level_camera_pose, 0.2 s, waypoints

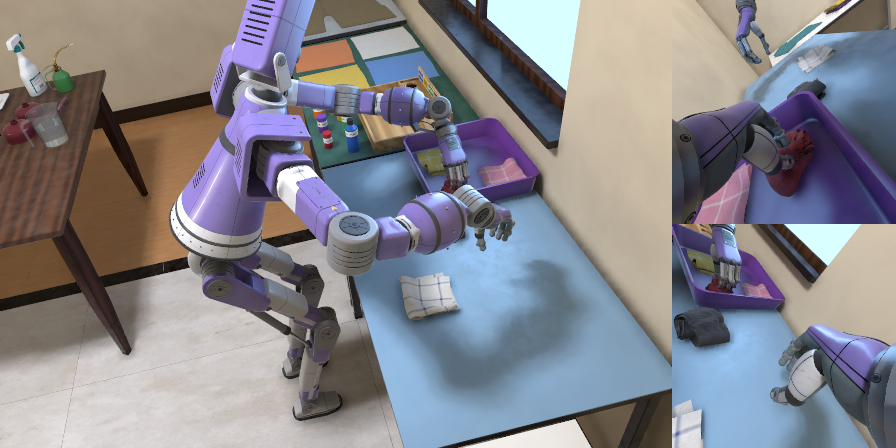R 245 980 1000, 2 100 2, 69 -3 72, 37, tips 15 21 124, 21 73 125, 4 73 125, -13 73 122. L 210 1072 1352, 3 99 -14, -23 15 96, 14, tips 15 -33 124, 20 -62 124, 5 -63 124, -12 -60 121. Base. Camera 1876, -9 66 75, 99 13 0
R561745500502600502569497572037t500500500i500500500m500500500r500500500 L553768588503599486477515596014t500500500i500500500m500500500r500500500 B500500500

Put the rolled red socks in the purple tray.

L552767588501600497476503597025t500507500i500492499m500492499r500493500
